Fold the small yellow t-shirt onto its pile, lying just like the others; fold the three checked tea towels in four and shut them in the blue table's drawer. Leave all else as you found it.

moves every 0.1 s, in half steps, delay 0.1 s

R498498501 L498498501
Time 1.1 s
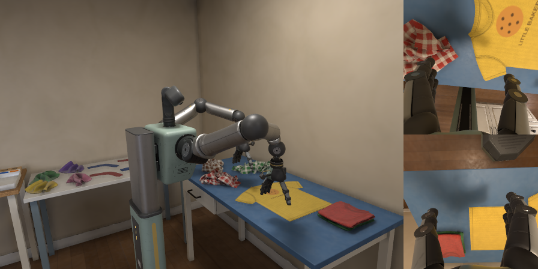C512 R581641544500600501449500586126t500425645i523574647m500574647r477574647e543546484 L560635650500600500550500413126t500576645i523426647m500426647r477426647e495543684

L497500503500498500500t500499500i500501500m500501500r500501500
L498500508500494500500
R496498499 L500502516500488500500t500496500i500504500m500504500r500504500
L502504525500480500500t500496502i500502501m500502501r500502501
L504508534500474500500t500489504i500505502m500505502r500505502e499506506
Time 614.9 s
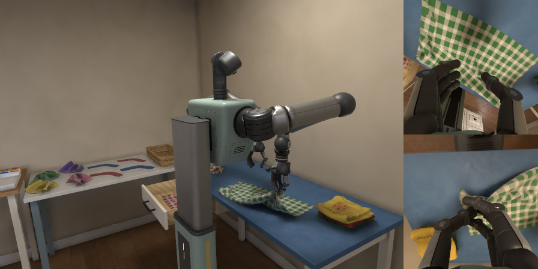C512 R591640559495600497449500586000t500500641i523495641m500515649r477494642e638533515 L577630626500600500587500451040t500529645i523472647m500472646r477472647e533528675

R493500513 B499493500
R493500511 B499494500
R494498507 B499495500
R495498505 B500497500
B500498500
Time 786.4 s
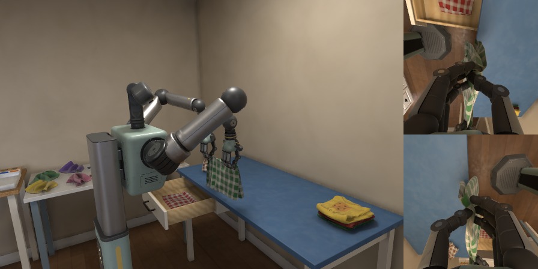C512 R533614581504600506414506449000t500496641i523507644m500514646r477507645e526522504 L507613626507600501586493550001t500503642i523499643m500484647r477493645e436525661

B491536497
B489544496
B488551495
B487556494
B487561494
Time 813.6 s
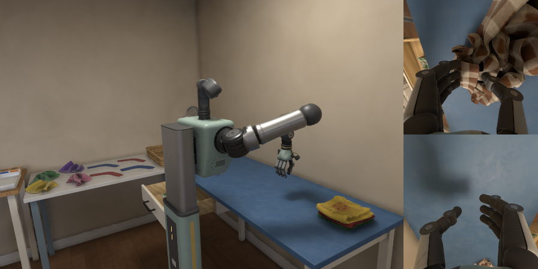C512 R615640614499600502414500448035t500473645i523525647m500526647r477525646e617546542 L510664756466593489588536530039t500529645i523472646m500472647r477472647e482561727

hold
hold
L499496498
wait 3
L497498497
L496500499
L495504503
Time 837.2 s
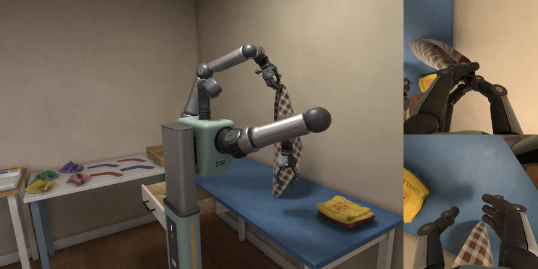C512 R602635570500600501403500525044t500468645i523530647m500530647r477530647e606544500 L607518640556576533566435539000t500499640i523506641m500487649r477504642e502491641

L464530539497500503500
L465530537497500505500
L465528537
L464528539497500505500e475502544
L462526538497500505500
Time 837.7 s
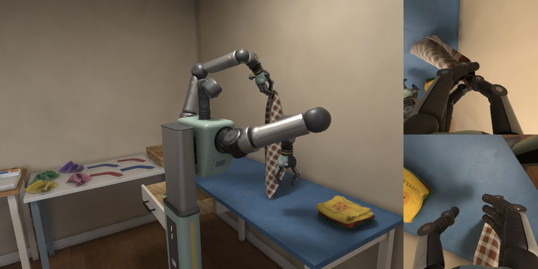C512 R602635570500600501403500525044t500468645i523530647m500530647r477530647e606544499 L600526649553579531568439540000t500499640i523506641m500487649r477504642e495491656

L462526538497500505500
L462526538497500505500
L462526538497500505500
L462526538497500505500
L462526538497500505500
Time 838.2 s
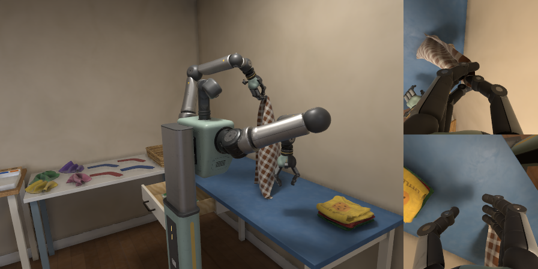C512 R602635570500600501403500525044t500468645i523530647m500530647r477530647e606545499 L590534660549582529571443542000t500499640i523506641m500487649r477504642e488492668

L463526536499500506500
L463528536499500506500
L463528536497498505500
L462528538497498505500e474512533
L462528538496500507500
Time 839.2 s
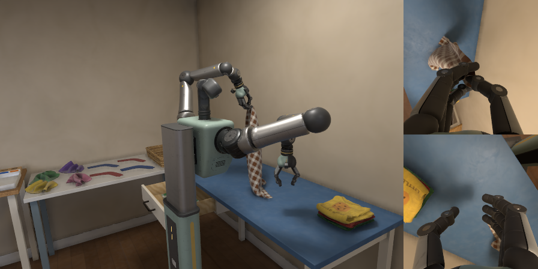C512 R602635570500600500403500525044t500468645i523530647m500530647r477530647e606545499 L572549679540589524576454545000t500499640i523506641m500487649r477504642e474501688

L463530534496500507500
L465530535496500507500e478518526
L465530535496500507500e476518523
L463530534496500507500e478520524
L463530534497500505500
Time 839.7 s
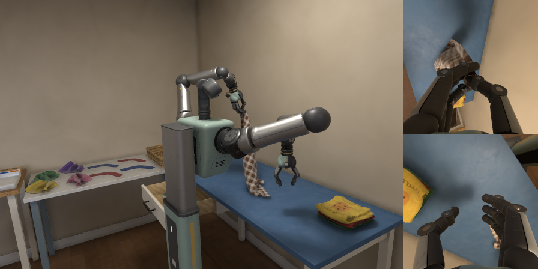C512 R602635570500600500403500525044t500468645i523530647m500530647r477530647e606545499 L563558689534592520579460546000t500499640i523506641m500487649r477504642e468506695

L465530535497498505500
L465532535496498507500
L467530533496500507500
L467532533496500507500
L467532533497500505500
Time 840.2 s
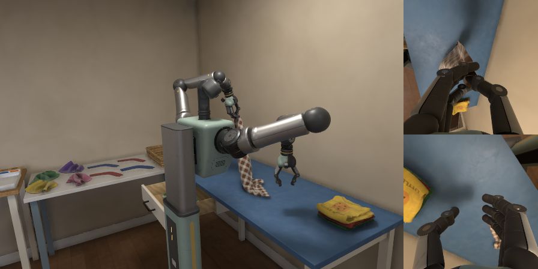C512 R602635570500600500403500525044t500468645i523530647m500530647r477530647e606545499 L554567699528594517581467548000t500499640i523506641m500487649r477504642e462513702

L466534533497500505500e481522518
L466534533496500507500e482518514
L468532532496500507500e485518513
L468534532496500507500e485518511
L468534532498500508500e483518510
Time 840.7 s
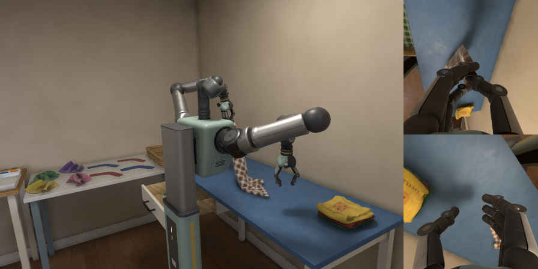C512 R601635570500600500403500525044t500468645i523530647m500530647r477530647e606545499 L545577708523597513583474549000t500499640i523506641m500487649r477504642e457519706

L470534532499500506500e486516509
L473530529497500505500e486514507
L476526523497500505500e490512508
L482518516e495508505
L489510510500500502500e497504503
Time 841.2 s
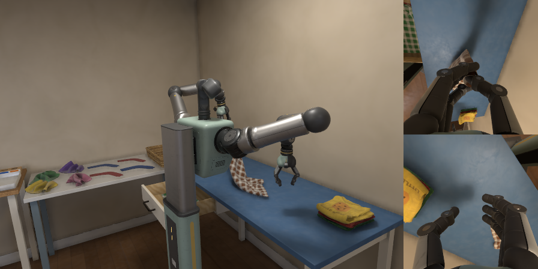C512 R601635570500600500403500525044t500468645i523530647m500530647r477530647e606544499 L539585715518598511584479549000t500499640i523506641m500487649r477504642e453523708

L495504503
L496500499
hold
hold
hold
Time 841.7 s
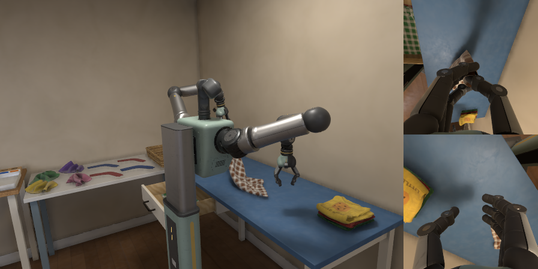C512 R601635570500600500403500525044t500468645i523530647m500530647r477530647e606544499 L538585716518598511584479549000t500499640i523506641m500487649r477504642e452523709

hold
L500498498
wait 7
R498498500
R496500507500498500500
R494504517500494500500t500499500i500501500m500501500r500501500
R488508532500490500500 L498498500
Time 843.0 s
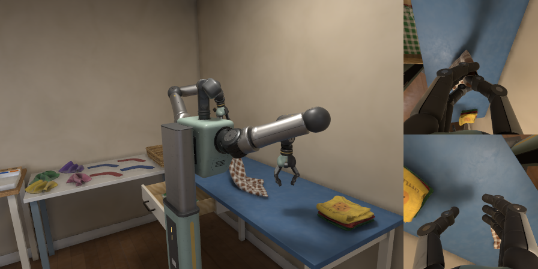C512 R601636571500600500403500524044t500468645i523530647m500530647r477530647e607544502 L539585715518598511584479549000t500499640i523506641m500487649r477504642e453523709

R485512548500488500500i500502500r500502500
R482520559500486500500t500499500m500501500
R480526567500482498500t500499500m500501500e527488588
R478528567500480498500t500498500i500501500m500502500r500501500e522490591
R479530565502480500500i500501500r500501500e519498587
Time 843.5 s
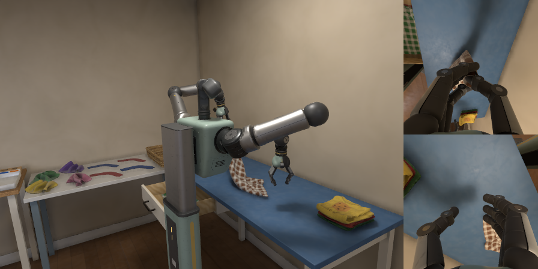C512 R597641586500600500401500510047t500467645i523532647m500531647r477532646e613540523 L539585716518598511584479549000t500499640i523506641m500487649r477504642e453523708

R481532563502482500500t500498500i500502500m500502500r500502500
R482534559500482500500
R482538557500482500500t500498500i500502500m500502500r500502500
R485540556502480500500
R485540554502480499500t500498500r500502500
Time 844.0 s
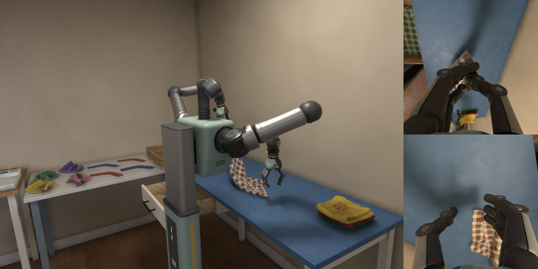C512 R592651603500600499400500493051t500465645i523534647m500534647r477534646e617544545 L539585716518598511584479549000t500499640i523506641m500487649r477504642e453523709

R486540552502482499500i500501500m500501500
R485544556502484500500r500501500e495526573
R485546556500488500500t500499500i500501500m500501500r500501500
R486550552500488498500i500501500
R488554542502490500500
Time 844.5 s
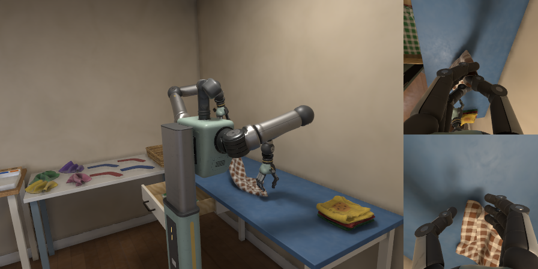C512 R588663619500600499402500478053t500464645i523534647m500535647r477535646e615552565 L539585716518598511584479549000t500499640i523506641m500487649r477504642e453523708

R493556523502494500500
R499552506500496500500
R499538498
R499522496
R499510496502500499500
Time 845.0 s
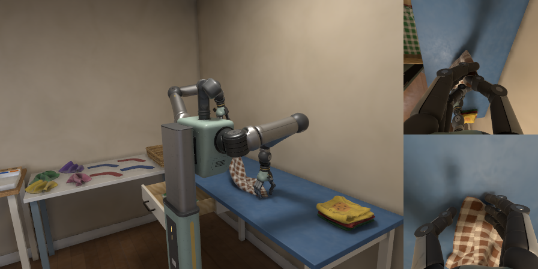C512 R587676624500600499404499473054t500464645i523535647m500535647r477535646e615561571 L539585716518598511584479549000t500499640i523506641m500487649r477504642e453523708

hold
hold
Rr500501501
R500504498t500501500i500499500m500499500r500500501
R500502502
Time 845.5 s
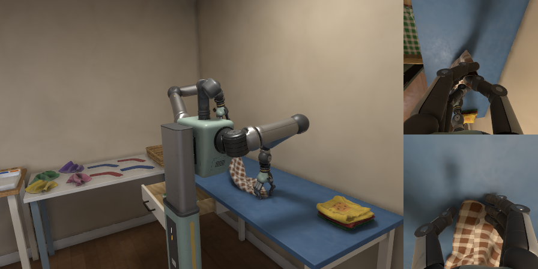C512 R587676624499600500404499473054t500464645i523535647m500535647r477535646e616561570 L539585716518598511584479549000t500499640i523506641m500487649r477504642e453523708

R499502506t500502500i500498500m500498500r500499501
R496502507i500499500m500499500r500500501
R496502507t500507499i500497500m500497500r500497501
R497504505t500514497i500493499m500493499r500493500
R497504503t500501500i500499500m500499500r500499501
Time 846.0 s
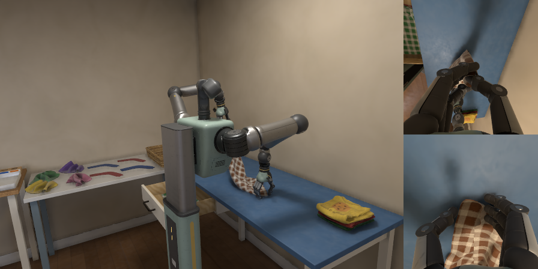C512 R586676626499600501404500473044t500469644i523532646m500532646r477532646e615561572 L539585716518598511584479549000t500499640i523506641m500487649r477504642e453523708

R500504502t500500501i500497500m500497500r500497501
R500504500r500498501
Rr500497501
hold
Rt500502500i500499500m500499500r500499501
Ri500498500m500498500r500497501
Rt500506499i500497500m500497500
Rt500512497i500494499m500494499r500495500
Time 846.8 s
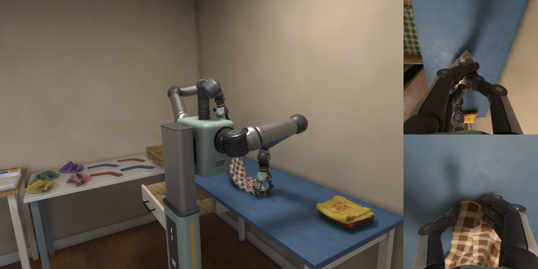C512 R586676627499600501404500473039t500471645i523527646m500528646r477529646e615561573 L539585716518598511584479549000t500499640i523506641m500487649r477504642e453523708

Rt500518494i500491498m500491498r500491498
Rt500516495i500491498m500491498r500490499
Ri500493499m500493499r500491499
Rt500505499m500495500r500494500
Rt500502500i500497500
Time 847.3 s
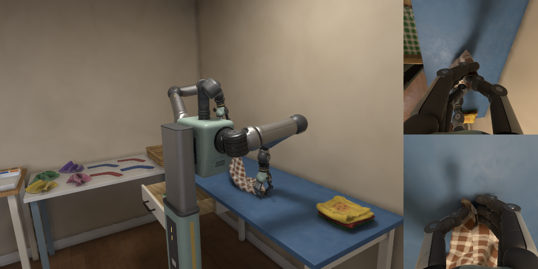C512 R586677627500600501404500473011t500489640i523517645m500517645r477519644e615562573 L539585716518598511584479549000t500499640i523506641m500487649r477504642e453523708

Rt500500502r500498501
R501502496m500498500r500498501
Rt500501501i500498500r500498501
R501504496t500503500i500497500m500497500r500497501
Rt500506498i500496500m500496500r500496500
Rt500508497i500495499m500495499r500494500
Rt500510496i500494499m500493498r500494499
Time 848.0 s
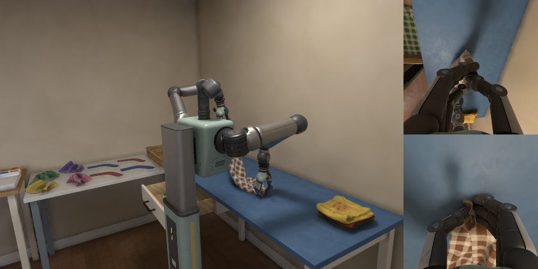C512 R586677627500600501404500473004t500492641i523512644m500513645r477514644e615562573 L539585716518598511584479549000t500499640i523506641m500487649r477504642e453523708

Rt500511495i500493498m500492498r500493499
Rt500511495m500491498r500493499
Rt500512494i500495498m500490497
Rt500513494i500496499m500488497r500493498
Rt500513493m500488496
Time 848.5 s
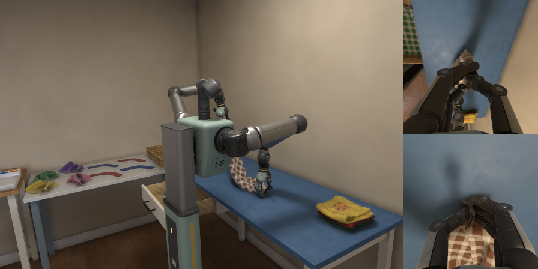C512 R586677627500600501404500473002t500494641i523504642m500514645r477510644e615562573 L539585716518598511584479549000t500499640i523506641m500487649r477504642e453523708

Rt500514493i500498500m500487496r500493498
Ri500498500
hold
R499506494m500486496r500493498
Ri500499500
Rt500514492r500493497
Rt500515492i500499500r500492497
R501500494 L501498496
R502490492 L503498495
R504474491500498498500i500499500m500485495e497474495 L508498492
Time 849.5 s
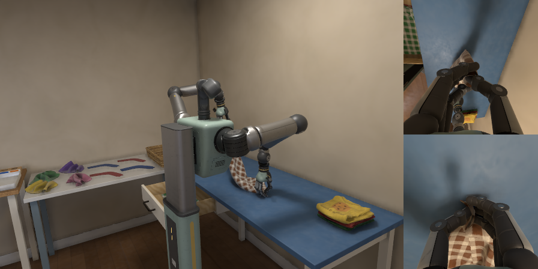C512 R586676627500600501404500473000t500496641i523501642m500513646r477507644e615561572 L539585716518598511584479549000t500499640i523506641m500487649r477504642e453523708

R507456489501496496500t500513493i500498500m500485495 L511496490500500498500
R509444488501496496500r500496499 L511496488
R509438486503496497500 L513498487502500499500
R514440483505496497500t500513492i500499499m500483494 L517498488501500496500
R521444480505496497500i500499499 L519498490
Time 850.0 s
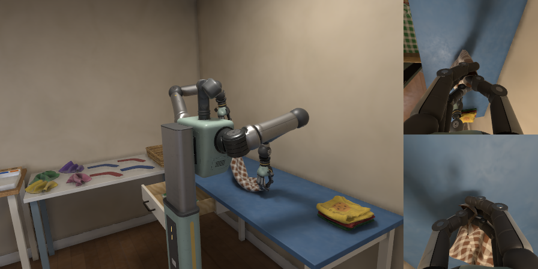C512 R588663624503600502405504470000t500498641i523499642m500514647r477503643e615550565 L542585714519598511584478549000t500499640i523506641m500487649r477504642e455522708

R524448477505496497500t500514492r500496498 L518498492499500496500
R527448473505496497500 L518496492499500496500
R531450472505498497500 L518496492499500496500e516506510
R536450469507498497500 L518496494499500496500e518508510
R536454467507496497500 L518496494499500496500e517504506
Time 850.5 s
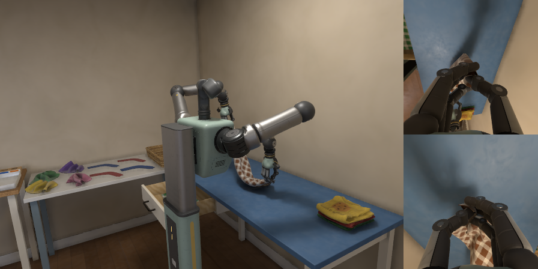C512 R596649618506600507406508467000t500498641i523498641m500514647r477503643e615542549 L548585712523597510583475550000t500499640i523506641m500487649r477504642e458523710

R538454468505496497500m500482494 L520494494499500496500
R540454468505496497500 L520494492499500496500
R540454468507496497500e488480436 L520496494499500496500
R540454470507496497500i500499500e488484438 L520496494499500496500
R539452472505496495500m500482493e489490444 L520496494499500496500
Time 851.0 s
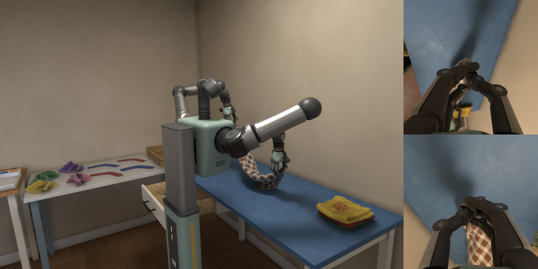C512 R607637610508599514407512464000t500498641i523498641m500514648r477502643e613537531 L554584712526596509582473550000t500499640i523506641m500487649r477504642e461522710

R537452474505498495500e487490450 L520496494499500496500
R536452478505498495500 L522496495499498496500
R536452478503496495500 L521496497499498496500
R538454478503496495500 L521498497499500496500
R540452479506498493500 L521496497499500494500
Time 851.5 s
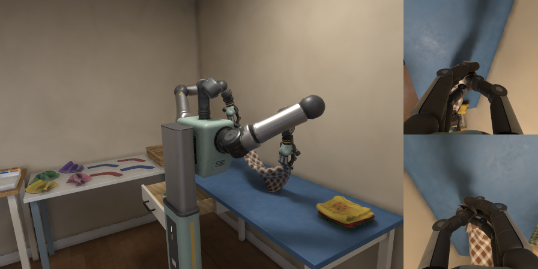C512 R618624604512598518409518462000t500498641i523497641m500514648r477502643e609534518 L560583711529595508581471551000t500499640i523506641m500487649r477504642e465521710

R538452478503498495500 L521496497499500494500
R538452480503496495500 L522496495499500496500
R539452482505496495500 L524496495499500496500
R541452483506496493500e485492476 L525496498499500496500e523508507
R541452481504496493500 L525498498499500494500e522512509
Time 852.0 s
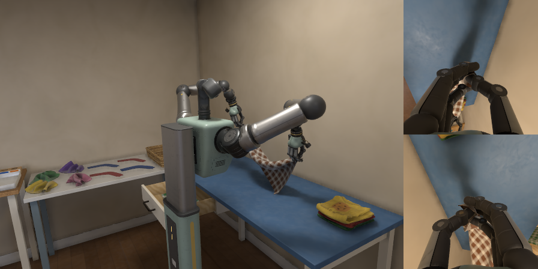C512 R629612599516596523412524460000t500498641i523497641m500514648r477502643e605533509 L567583710534594507580468551000t500499640i523506641m500487649r477504642e469522711

R541454483503498495500 L523498499e519506505
R541454485505498495500 L523498499499498494500
R539454484506498493500 L527498498499498494500
R541452485506498493500 L529498499501500494500
R542452485506498493500 L529498501501500494500
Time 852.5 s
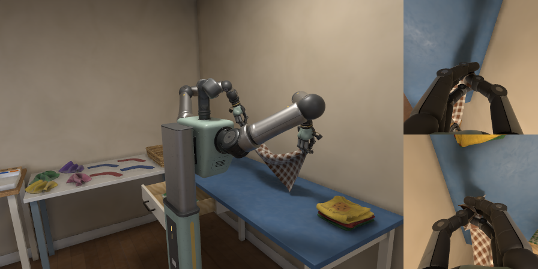C512 R641599595520594528414531459000t500498641i523497641m500514648r477502643e602532504 L574583710538592507578464552000t500499640i523506641m500487649r477504642e473523711

R542454485506500491500 L531498501499498494500
R544454488506500491500 L533498501499498494500
R544456490506500493500 L531498501501500494500
R539460491504500493500e495488505 L531498501501500494500
R532466493504500493500e495488505 L526500502
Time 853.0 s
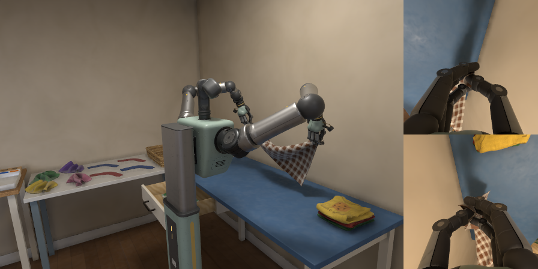C512 R653587592526591533417538460000t500498641i523497641m500514648r477502643e601531503 L584583711542590508576460552000t500498640i523506641m500487649r477504642e479523711

R522474495503498495500 L516500502499500496500
R513484497 L508498500
R502492499502500499500
R498496500 L498498500
hold
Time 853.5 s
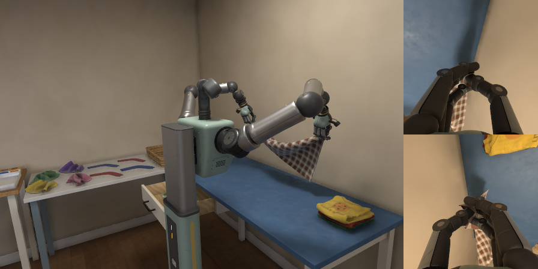C512 R658583592528589535418542460000t500498641i523497641m500514648r477502643e600530503 L588583711544589507575459552000t500498640i523506641m500487649r477504642e480523711

hold
hold
hold
hold
L496498501
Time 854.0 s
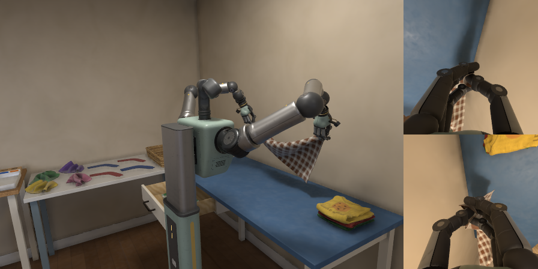C512 R658583592529589536418542460000t500498641i523497641m500514648r477502643e600530503 L588583711544589507575459552000t500498640i523506641m500487649r477504642e480523711

hold
hold
hold
hold
hold
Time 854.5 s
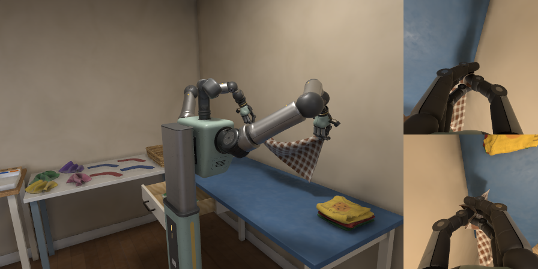C512 R658583592529589536418542460000t500498641i523497641m500514648r477502643e600530503 L587583711544589507575459552000t500498640i523506641m500487649r477504642e480523711

hold
hold
hold
hold
hold
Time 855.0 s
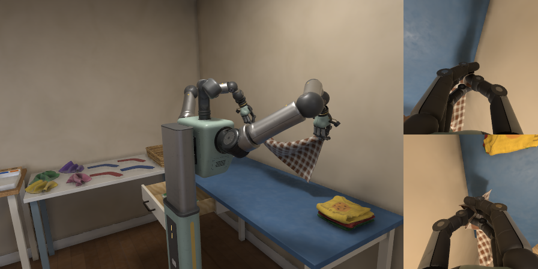C512 R658583592529589536418542460000t500498641i523497641m500514648r477502643e600530503 L587583711544589507575459552000t500498640i523506641m500487649r477504642e480523711

hold
hold
hold
hold
hold
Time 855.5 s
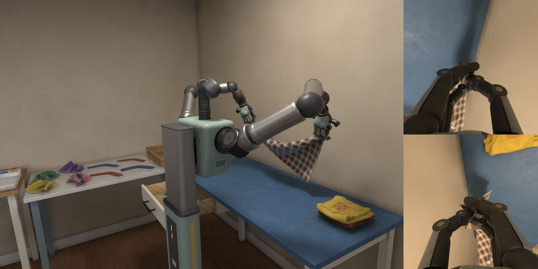C512 R658583592529589536418542460000t500498641i523497641m500514648r477502643e600530503 L587583711544589507575459552000t500498640i523506641m500487649r477504642e480523711

hold
hold
hold
hold
hold
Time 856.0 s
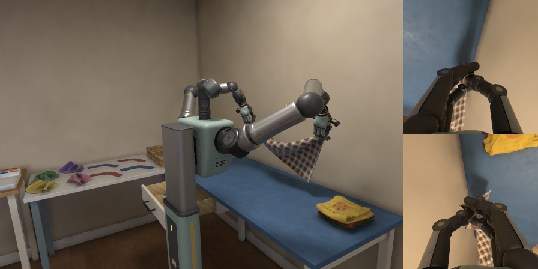C512 R658583592529589536418542460000t500498641i523497641m500514648r477502643e600530503 L587583711544589507575459552000t500498640i523506641m500487649r477504642e480523711

R495496497 L494498501
R491496494501500502500 L487498501
R486494489503500503500 L477496503499500498500
R481492483503500503500 L469492503495500497500
R478490480506500501500 L462490505493500496500
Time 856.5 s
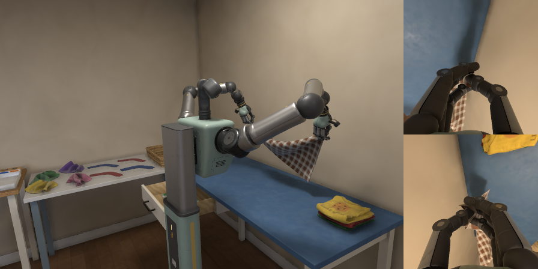C512 R656582589527589537418541461000t500498641i523497641m500514648r477502643e599532500 L584582712545589506574459553000t500498640i523506641m500487649r477504642e476525713

R476490478507500504500 L459492507493500496500
R478492478505500503500 L462492505495500497500e469528517
R482494481505500503500 L468492505497500497500e476526515
R486496489 L476496505496500499500
R492496492501500502500 L485496503
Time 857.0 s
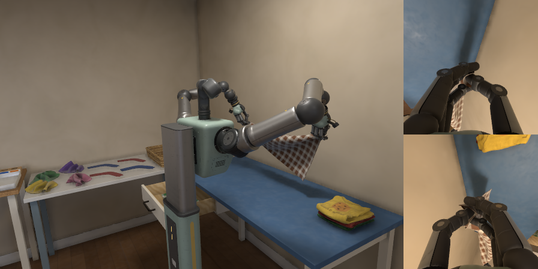C512 R651581585525587542417541463000t500498641i523497641m500514648r477502643e597536493 L575581713548588502573459555000t500498640i523506641m500487649r477504642e467531716

R495496495
R497498497
L498498500
hold
hold
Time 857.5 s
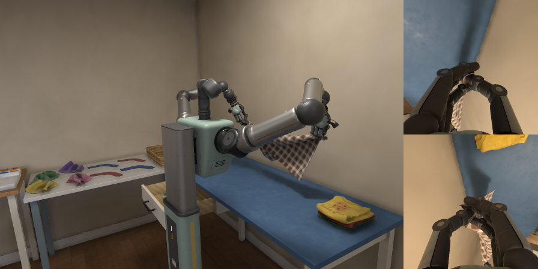C512 R651580584524588542416541463000t500498641i523497641m500514648r477502643e597536492 L574580714548588501573460555000t500498640i523506641m500487649r477504642e466531716

hold
hold
hold
hold
hold
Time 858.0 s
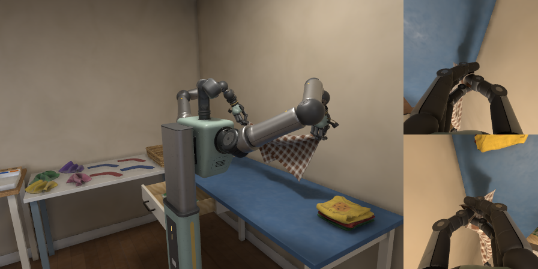C512 R651580584524588542416541463000t500498641i523497641m500514648r477502643e597536492 L574580714548588501573460555000t500498640i523506641m500487649r477504642e466531716

hold
hold
hold
hold
hold
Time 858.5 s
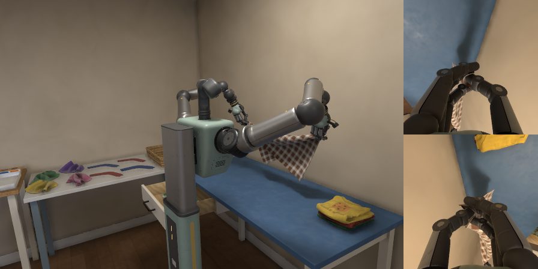C512 R651580584524588542416541463000t500498641i523497641m500514648r477502643e597536492 L574580714548588501573460555000t500498640i523506641m500487649r477504642e466531716

hold
hold
hold
hold
hold
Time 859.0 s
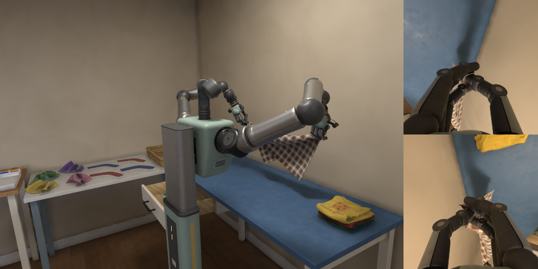C512 R651580584524588542416541463000t500498641i523497641m500514648r477502643e597536492 L574580714548588501573460555000t500498640i523506641m500487649r477504642e466531716

hold
hold
hold
hold
hold
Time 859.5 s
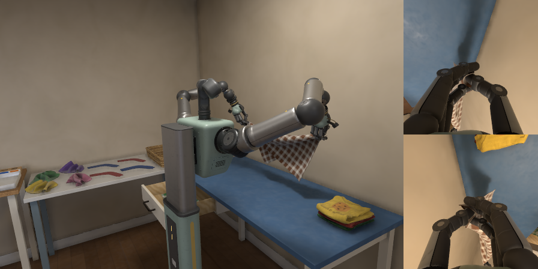C512 R651580584524588542416541463000t500498641i523497641m500514648r477502643e597536492 L574580714548588501573460555000t500498640i523506641m500487649r477504642e466531716

hold
hold
hold
hold
hold
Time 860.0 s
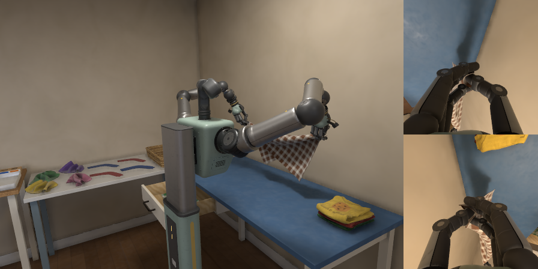C512 R651580584524588542416541463000t500498641i523497641m500514648r477502643e597536492 L574580714548588501573460555000t500498640i523506641m500487649r477504642e466531716

hold
hold
hold
R502502500 L502502500500500498500
R508508502500500498500 L508508500
R518516504 L518516502
